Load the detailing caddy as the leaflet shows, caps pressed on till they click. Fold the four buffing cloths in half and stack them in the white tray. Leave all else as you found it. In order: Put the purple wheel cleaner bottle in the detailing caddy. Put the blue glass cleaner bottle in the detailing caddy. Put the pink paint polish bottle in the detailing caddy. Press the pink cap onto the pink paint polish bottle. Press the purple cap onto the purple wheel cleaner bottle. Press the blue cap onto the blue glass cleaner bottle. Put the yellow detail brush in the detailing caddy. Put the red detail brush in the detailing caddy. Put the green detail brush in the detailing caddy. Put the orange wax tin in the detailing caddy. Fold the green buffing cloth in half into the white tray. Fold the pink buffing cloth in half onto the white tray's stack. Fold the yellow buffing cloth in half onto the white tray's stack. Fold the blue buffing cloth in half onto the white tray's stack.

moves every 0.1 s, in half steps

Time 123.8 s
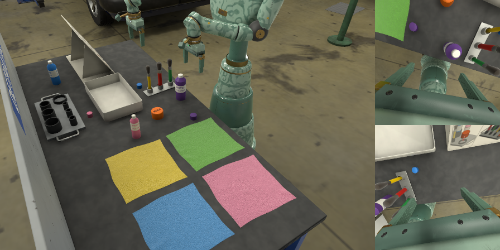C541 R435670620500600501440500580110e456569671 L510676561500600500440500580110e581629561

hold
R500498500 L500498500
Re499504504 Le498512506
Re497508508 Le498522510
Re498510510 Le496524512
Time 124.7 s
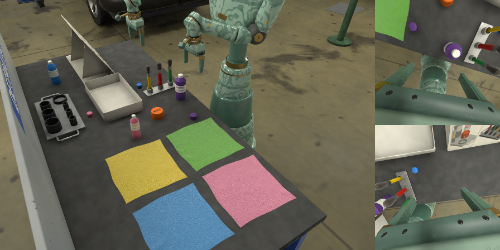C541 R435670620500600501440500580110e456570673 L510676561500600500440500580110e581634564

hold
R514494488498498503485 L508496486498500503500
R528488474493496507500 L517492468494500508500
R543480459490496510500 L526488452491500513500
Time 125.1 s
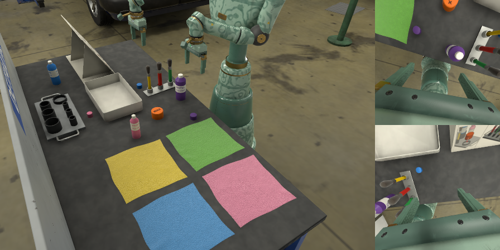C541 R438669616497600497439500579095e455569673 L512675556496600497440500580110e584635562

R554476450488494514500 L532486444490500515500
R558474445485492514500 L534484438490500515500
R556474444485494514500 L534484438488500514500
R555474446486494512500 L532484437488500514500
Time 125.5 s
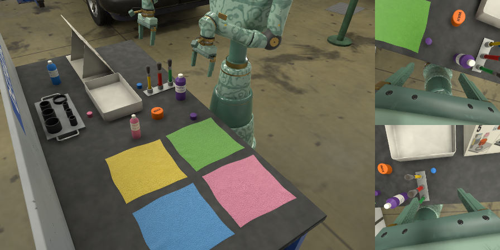C541 R451663604487598487435501576095e455567671 L519671543485598489440500580110e595636554

R557474447486494512500 L534484438489500516500e561494448
R558472445485492514500 L534484438489500516500
R556472444487492515500 L534484438490500515500
R556474444488494514500e499502460 L533484440490500515500
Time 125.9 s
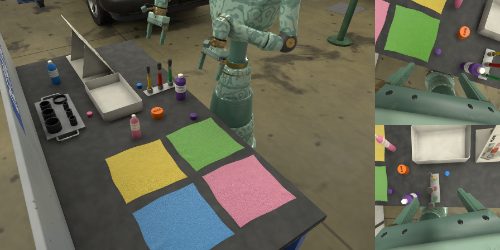C541 R463657592478594476430502572095e455568666 L526668529473594481440500580110e609634543

R557476447486494512500e501504457 L533484440489500516500
R557474447485494514500e503508453 L532482437487500515500
R557472447485494514500e506510450 L533484440488500514500
R555472446485492514500e509512445 L533484440490500515500
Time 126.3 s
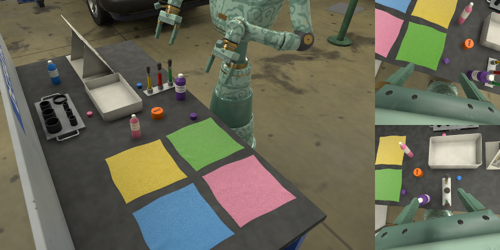C541 R474652582470589466428502569095e456569655 L532665517464590473440500580110e623628535

R555472446486492512500e513510440 L534482438489500516500
R557472447488494514500 L534482438489500516500
R557474447488494514500 L533482440490500515500
R551476452486494512500 L530486447491500513500
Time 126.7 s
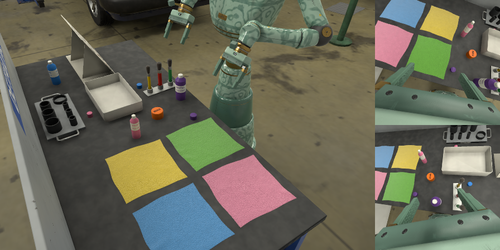C541 R488646569463581455424501564095e459572641 L541660502453581466440500580110e637620529

R542480461489494509500 L524488456492500511500
R532484471493496507500 L519490467491500509500
R521488481495498507500 L513492478494500505500
R511494491 L506494487
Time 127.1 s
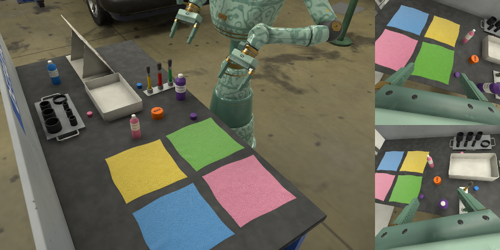C541 R494642563460577450422500562095e463574633 L544658496448577462441500581110e644614527

L501498496499498502500
L499500502
R499500502
hold
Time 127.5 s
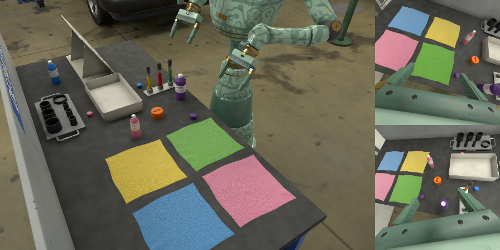C541 R494643563460577450422500562095e463574633 L544658495448576461440500580110e644614528

hold
R500502500 L500502500
R500512500e498540516 L500512500e501510498
R500524500e500576527 L500524500e500526500
R499536502e501592530 L500536500e499540504
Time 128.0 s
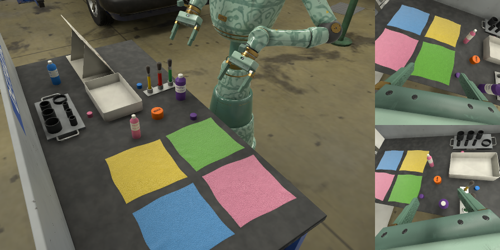C541 R494646563460577450422500562095e463582636 L544661495448576461440500580110e644617528

R499544502e506598529 L500544500e499546509
R499548502e509594526 L502548501e499546509
R500548500e509588521 L502548501e500546507
R500542500e508578516 L500542500e499544504
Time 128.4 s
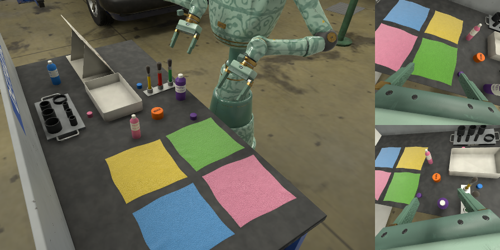C541 R494656563460577450422500562095e465603641 L544672495448576461440500580110e644627530

R500540500e507572515 L500540500e499544504
R500536500e506568512 L502536501e499542502
R500538500e508570510 L502538501e499542502
R502544501e512576514 L500542500e498544503
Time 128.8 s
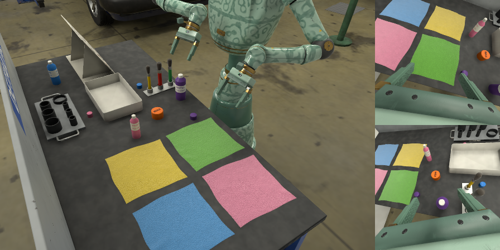C541 R494665563460577450422500562095e466618643 L544680495448576461440500580110e644636530

R500540500e511572512 L500540500e498544503
R499538502e511572512 L500538500e499542502
R500542500e515576513 L499540502e499544502
R500542500e520580514 L500542500e498544503
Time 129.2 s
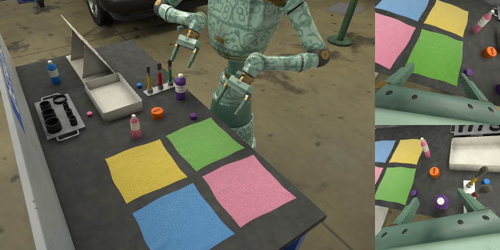C541 R494674563460577450422500562095e469635646 L544690496448576461440500580110e644646531

R500538500e521578512 L500538500e499542504
R502536501e527582514 L502536501e499542504
R500528500e532586513 L502528501e500540503
R499516502499500502500e537576514 L500516500e499532502
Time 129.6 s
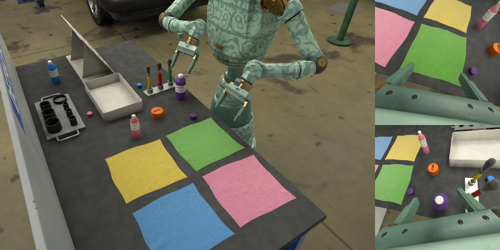C541 R494682563461577450422500562095e475653649 L544697495448576461440500580110e644655532

Re534550511 Le498516503
hold
hold
hold
